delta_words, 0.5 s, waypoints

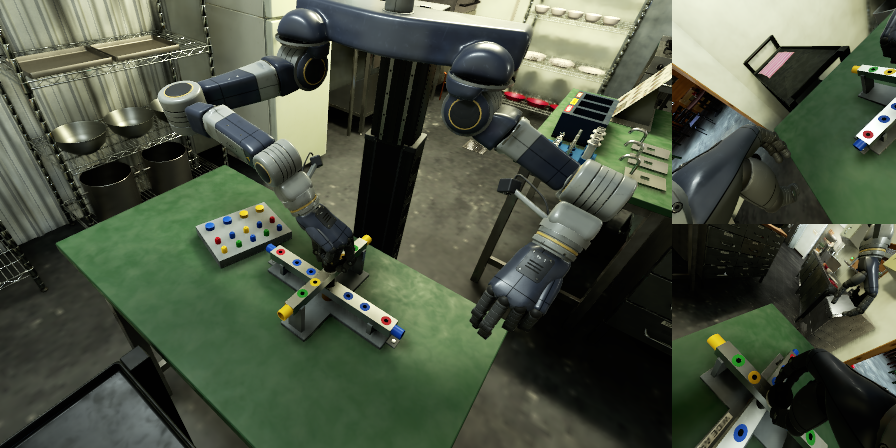R 24 551 539, 0 100 0, 90 0 -43, 31, tips 14 23 124, 25 68 125, 6 69 125, -10 41 58, -21 40 53. L 277 469 349, -1 100 0, 75 1 66, 37, tips 15 -21 125, 23 -72 125, 6 -73 125, -10 -40 66, -21 -39 60. Base. Camera 1527, 4 64 77, 100 -6 0

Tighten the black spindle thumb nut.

R left 1 up 1 near 1 cw 40 close 14t502521494i498489497m500488496r499501498l500500499 L right 0 tipaway 0t500501500i500500500m500500501r500500500l500500500 B500500500
